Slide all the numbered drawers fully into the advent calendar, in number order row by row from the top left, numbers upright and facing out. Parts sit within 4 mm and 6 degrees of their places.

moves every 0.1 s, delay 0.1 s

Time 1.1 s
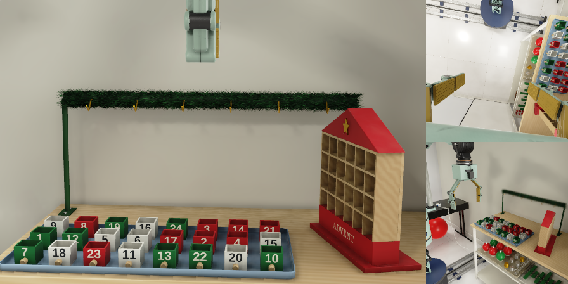C509 R493504462500600500505500600176e384376451

hold
B500502500
B500506500
B500513500
B501520500
B501526500
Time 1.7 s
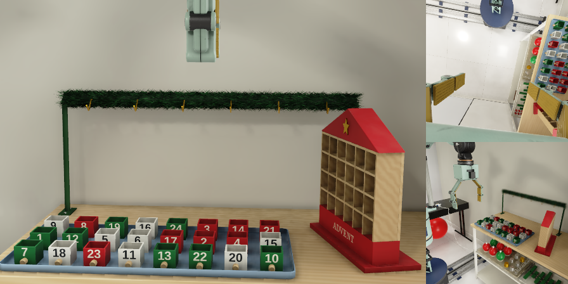C509 R493504467500600500505500600176e384376456

B501531500
B501537499
B501543499
B502548500
B502552500
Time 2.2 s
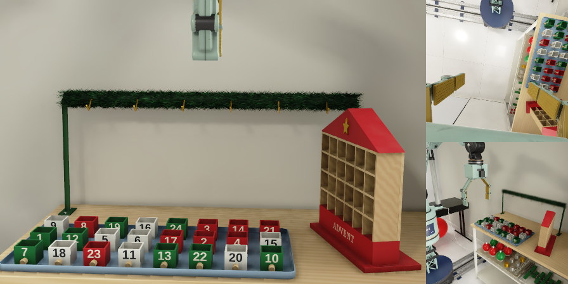C509 R495504488500600500505500600176e386376477

B501556499
B501559499
B502562500
B502565500
B502568499
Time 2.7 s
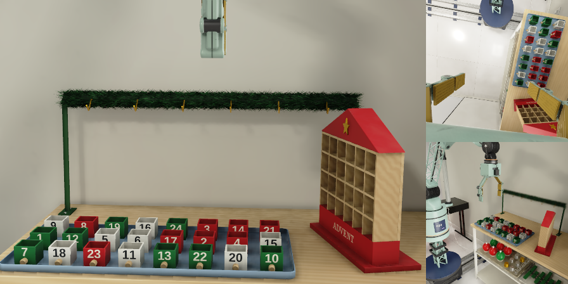C509 R498504520500600500505500600176e388376510

B502568499
B502569500
B502569500
B501568499
B501566499
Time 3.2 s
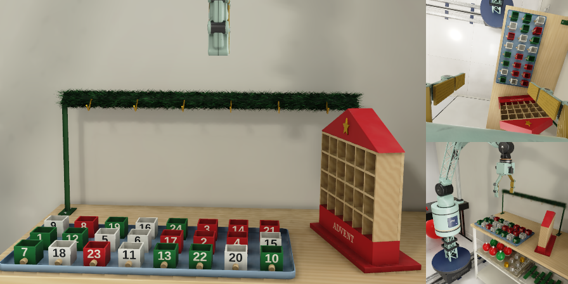C509 R501504557500600500506500600176e391376547

B502565499
B502563500
B501560500
B501557500
B502552499
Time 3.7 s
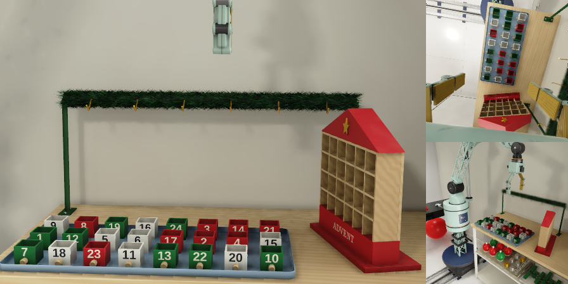C509 R503504590500600500506500600176e394376580

B501548499
B500543500
B501538500
B501532500
B501526499
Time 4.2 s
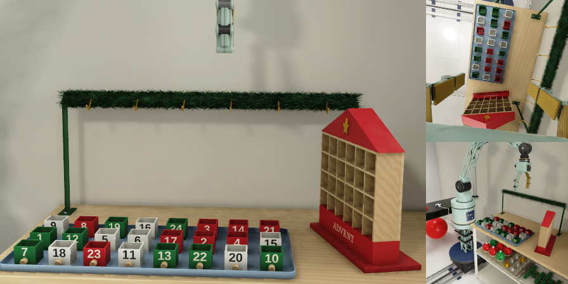C509 R505505612500600500506500600176e396376603

B501516500
hold
hold
hold
hold
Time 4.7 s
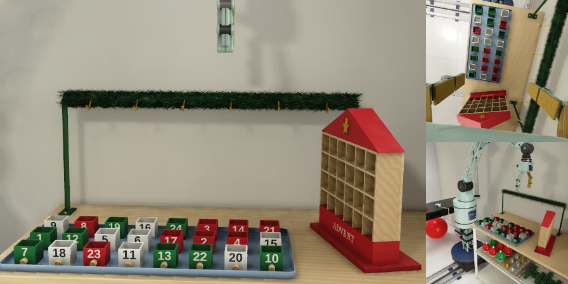C509 R506504616500600500506500600176e396376606

hold
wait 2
R500497500
R500492500e500492500
R500486500e501484500
R500480500e501479500
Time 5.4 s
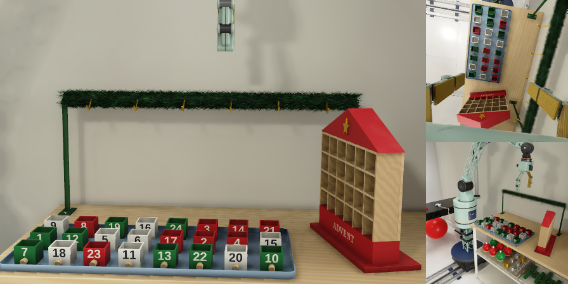C509 R506502616500600500506500600176e396372607

R500477500e499479500
R500474500e498479500
R500476500e499479500
R500478500e500479500
R500481500e501480500
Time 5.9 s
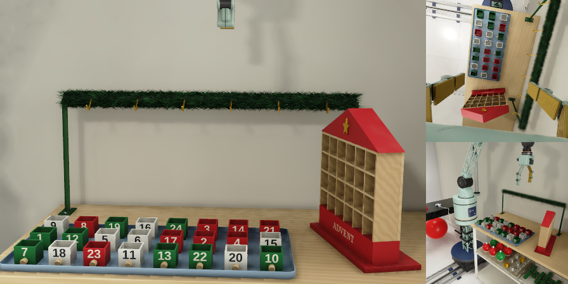C509 R506489616500600500506500600176e396361607

R500480500e500480500
R500479500e500480500
R500480500e500480500
R500480500e500480500
R501481500e501480500
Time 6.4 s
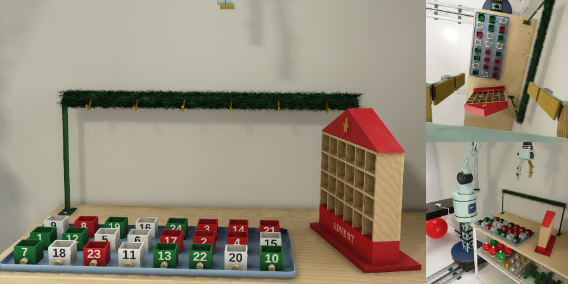C509 R505478616500600500506500600176e396350607

R500480500e501480500
R500481500e500480500
R500480500e500480500
R500479500e500480500
R500481500e500480500
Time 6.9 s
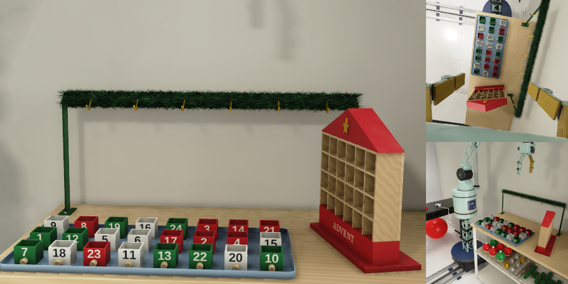C509 R506467616500600500506500600176e396339607

R500481500e500480500
R500482500e501480500
R500485500e502480500
R500491500e502487500
hold
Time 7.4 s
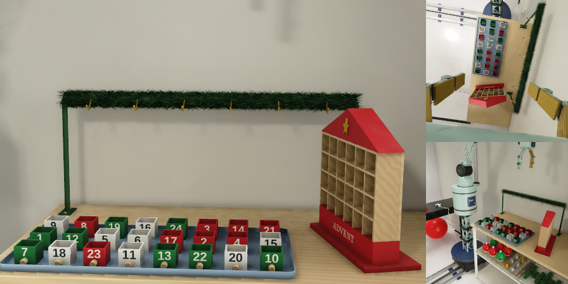C509 R506458616500600500506500600176e397329607

hold
hold
hold
hold
R505504499500500500460
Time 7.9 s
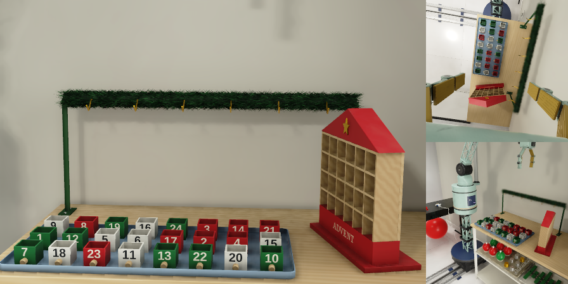C509 R506458616500600500506500600176e396329607

R512510498500501500460
R521518496500505500460
R527524495500508500500
R530527494500512499460
R531526494500517499460
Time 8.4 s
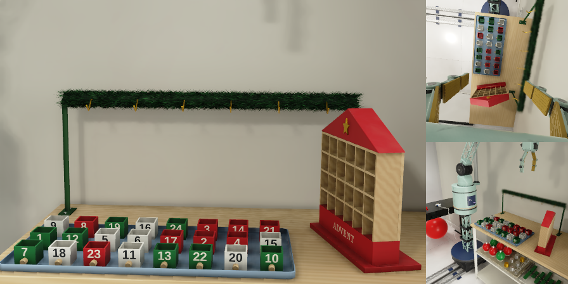C509 R515466614499600500515500599144e410337606

R529524494500519498463
R528524495500519498500
R527524495500518498500
R528524495499518498500
R528524495499519498500
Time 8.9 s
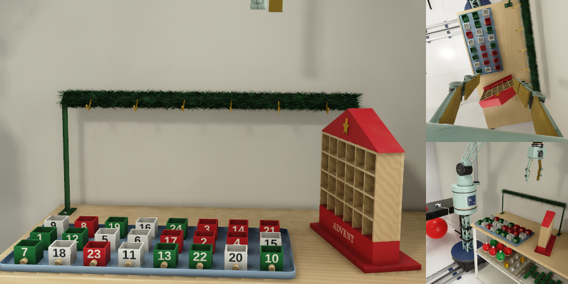C509 R531480611498600500548501588100e426349605

R527523495500519498500
R527524494500519498500
R528524494500519498500
R528524495500519498500
R528524495500519497500
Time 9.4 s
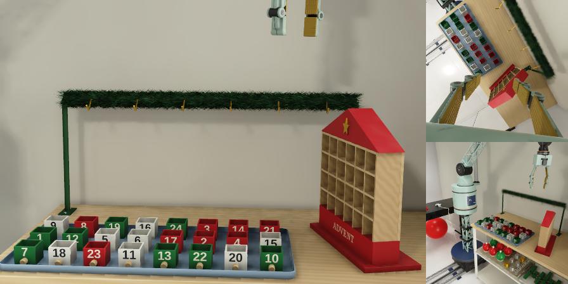C509 R545493608498600500576502565100e440363604

R527524495499518497500
R527523496499518498500
R528524496500519498500
R529525494500519498500
R530526493500516498500
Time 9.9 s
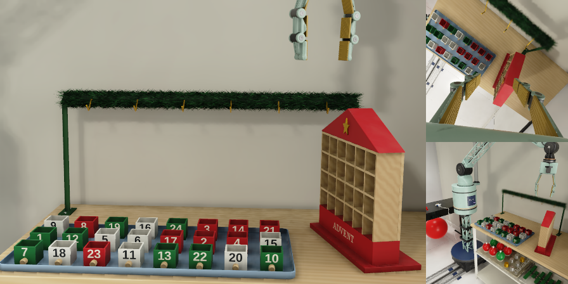C509 R560506605498600500594502534100e454379602

R532527494500514498500
R529526495500509498500
R524521496500504497500
R516514497
R511508498
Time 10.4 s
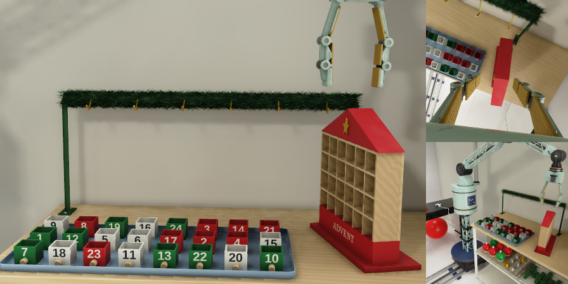C509 R574519601498600500599502516100e464397601

R506503499500500498500
hold
hold
hold
hold
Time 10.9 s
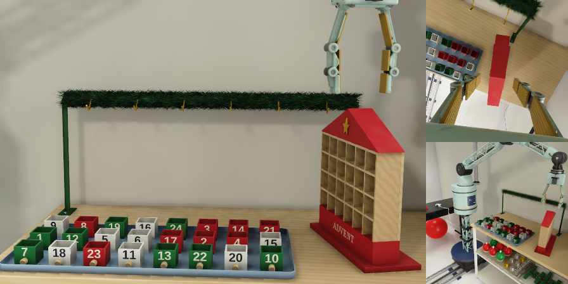C509 R577520601500600500599500516100e465397600

R500508500
R500516500
R500529500
R500536501500501500500
R500538501
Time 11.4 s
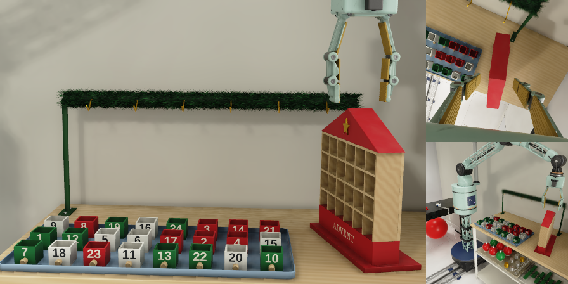C509 R576529601500600500599500516100e467402601

R500535500
R500526499
R500516500
R500508500
hold
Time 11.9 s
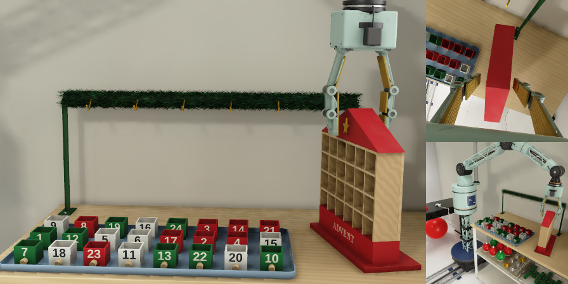C509 R577543601500600500599500516100e470408601

hold
hold
hold
R500500500500500500460
R500500500500500500460
R500500500500500500460
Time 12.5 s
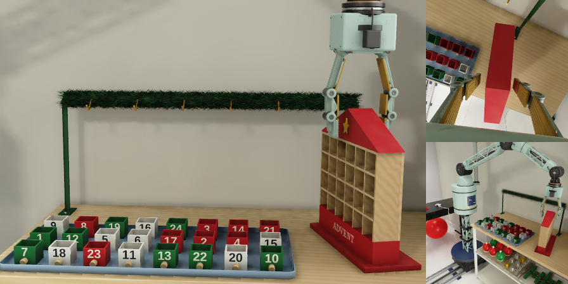C509 R577544601500600500599500516100e470408600

hold
R500500500500500500460
R500500500500500500460
R500500500500500500460
R499500500500500500490
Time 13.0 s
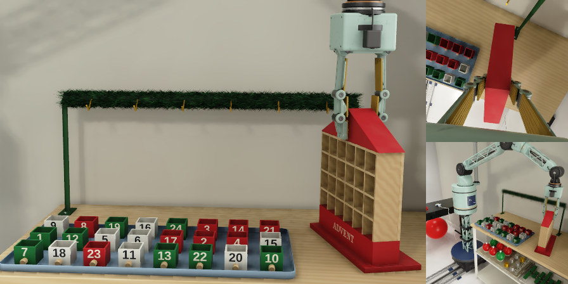C509 R577544601500600500599500516059e470408600

R500500500500500500490
R500500500500500500490
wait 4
R500498500
R500497500
R500493500
R500490500
R500485500500499500500
R501483501500496500500
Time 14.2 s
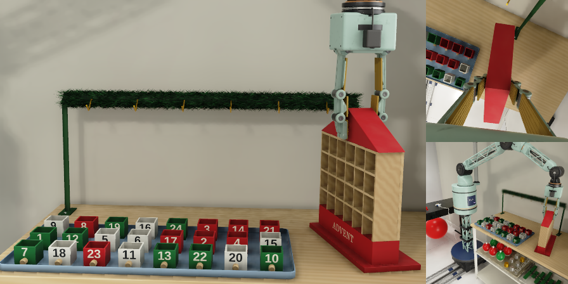C509 R577543601500600500599500516059e470407600

R503484501500493500500
R505483501499490499500
R506487502499486499500
R506490503500484499500
R507496503501484499500
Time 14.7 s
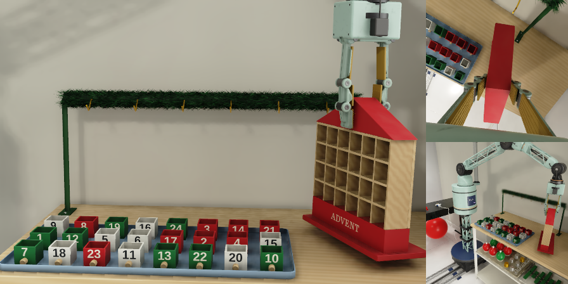C509 R579537602499600499593501536058e470409601

R508497501500485499500
R505497501499486499500
R505500502499489498500
R503504502500493498500
R500502500501497500500
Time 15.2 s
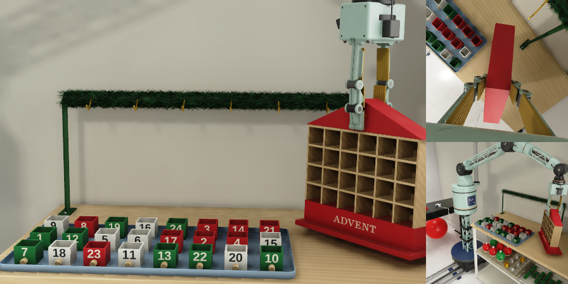C509 R582540603502600499580499560058e471411602

R501503499501499501500
R501504499
R500499499
R498495501
R499498500
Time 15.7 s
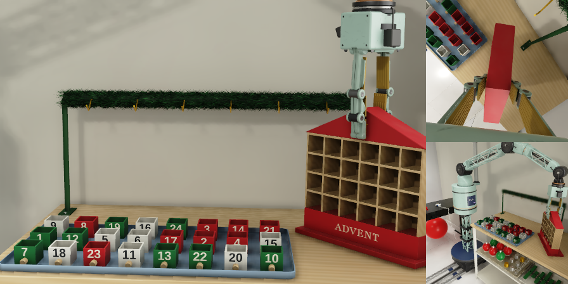C509 R583543603501600500579499561058e472413602

R499499501
hold
hold
R500503499500499500521
hold
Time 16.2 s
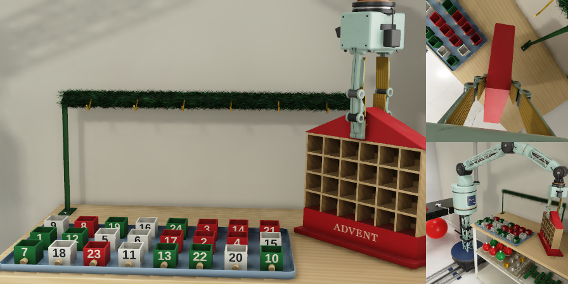C509 R582543603500600500579500561058e473415602

hold
hold
hold
hold
hold
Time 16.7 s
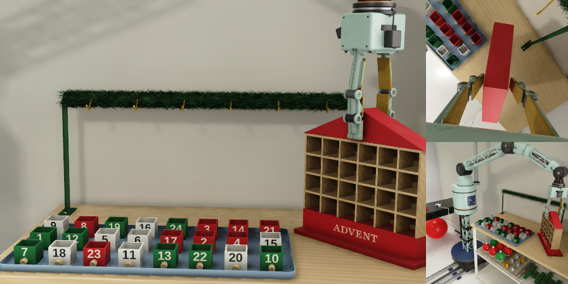C509 R583543603500600500579500562080e473415602

hold
hold
R500493500
R500484500
R499472500
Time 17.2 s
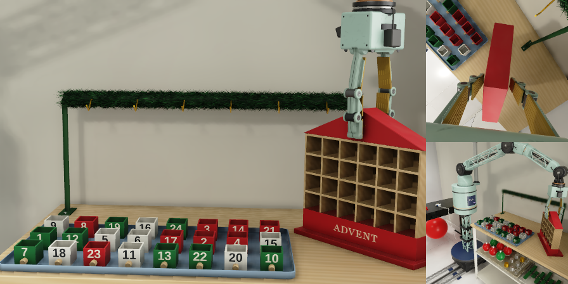C509 R582541603500600500578500562080e472414602

R500465500
R499463500
R496466500
R487474498
R475485496500501501500
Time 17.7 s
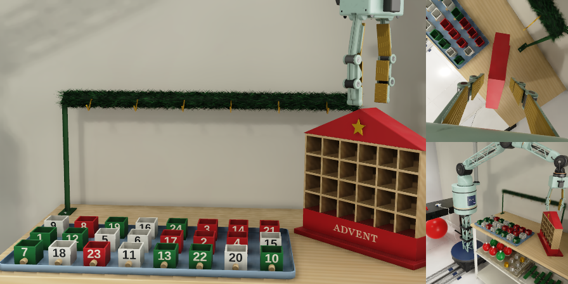C509 R580523603501600500578500562080e467402601

R462497494501502502500
R453505494503503503500
R449511493504504504500
R448515492504505504500
R448517493505506505500
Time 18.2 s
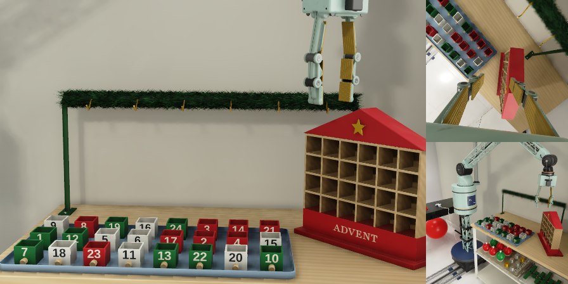C509 R555526600499600505582498557080e455381598

R448518493506507506500
R449518493507507507500
R450519493507508507500
R449519492508508506500
R449518492508507506500
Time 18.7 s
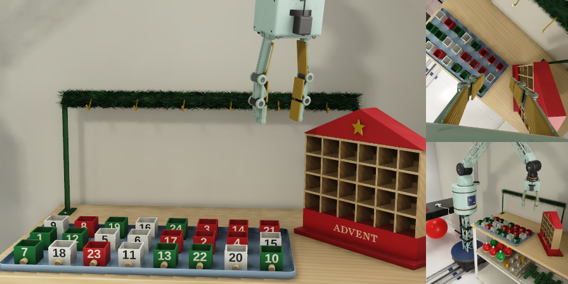C509 R527537596493598517590499544080e448372589

R449518492508507506500
R450519493508508505500
R449519493508508505500
R448518493508507505500
R450519493508507504500
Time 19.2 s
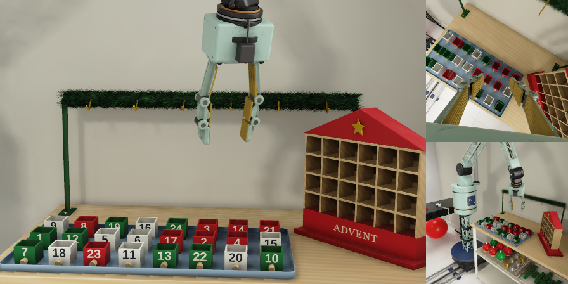C509 R499546593491594532595499531080e443368578

R450519493508507504500
R449519493508507504500
R450519493508507504500
R449519492508507503500
R449519492508507503500
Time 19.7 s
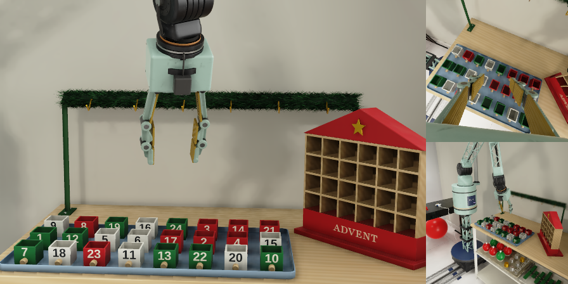C509 R472557590493588546599499517080e441370562

R449519493508507503500
R450519493507507503500
R449518493507507502500
R449518493508507502500
R449519492508507502500
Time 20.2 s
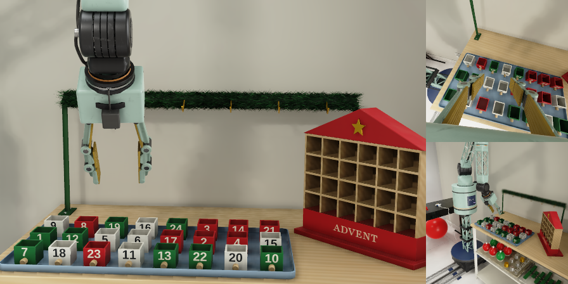C509 R444567586500581559600499502080e440380539

R449520492507506501500
R449519493505504501500
R450519494504503502500
R454521496502502502500
R458522497501501502500
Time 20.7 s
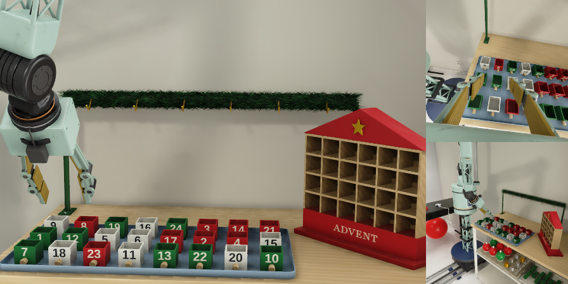C509 R417577583507575566600499492080e434400509

R467521499
R477519501
R487516503
R494512503
R498506502
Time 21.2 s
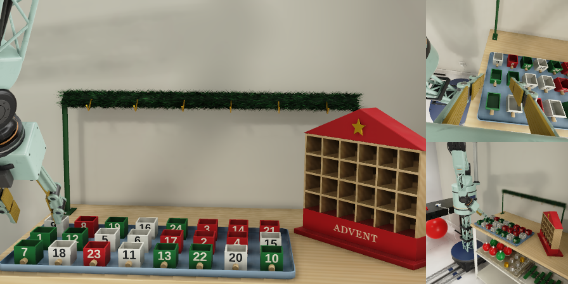C509 R406587584506574567600500491080e433414498

hold
R500500500
R500500499500500500500
hold
R500500500
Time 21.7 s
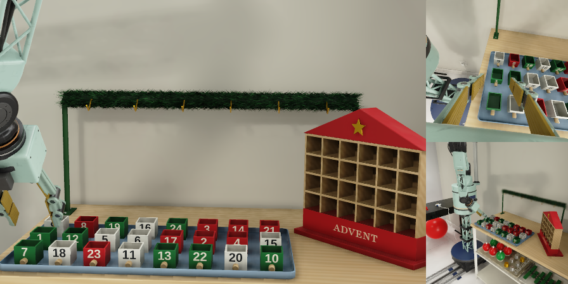C509 R405587584505574567600500492080e433415498

R500500501500500500474
hold
hold
hold
hold
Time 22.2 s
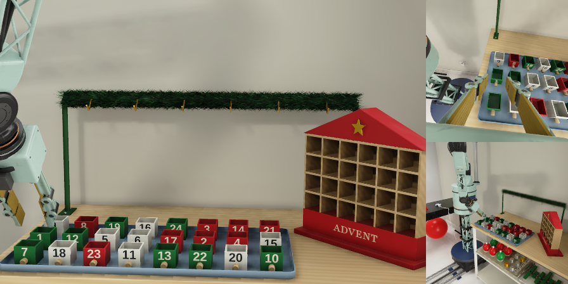C509 R405587584505574567600500492054e434415498

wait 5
R501506502
R501512505
R501517507
R500519508
R500517507
